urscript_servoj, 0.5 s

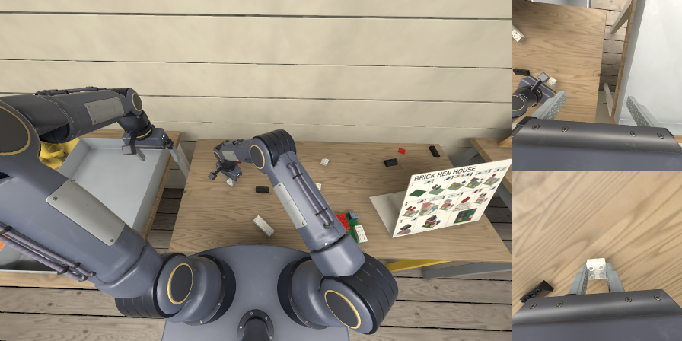R joints -34 86 -6 57 -15 48 79, 510 132 38, 0 0 -100, 56 83 0, 30. L joints 1 18 -14 98 -17 60 -6, 437 345 307, 0 0 -100, 0 100 0, 110. Torso joints 574. Base. Camera 44 4 835, 55 1 -83, 2 -100 0
servoj([-0.5922, 1.5070, -0.0983, 1.0024, -0.2638, 0.8391, 1.3713]) # right
rq_move(185) # right
servoj([0.0167, 0.3177, -0.2513, 1.7109, -0.3022, 1.0522, -0.1110]) # left
rq_move(0) # left
set_torso([0.574])
set_base([0.000, 0.000, 0.0000])

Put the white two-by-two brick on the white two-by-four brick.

servoj([-0.5021, 1.1682, -0.1249, 1.5770, -0.3685, 0.5814, 1.2639]) # right
rq_move(255) # right
servoj([0.0175, 0.3189, -0.2515, 1.7116, -0.3021, 1.0501, -0.1114]) # left
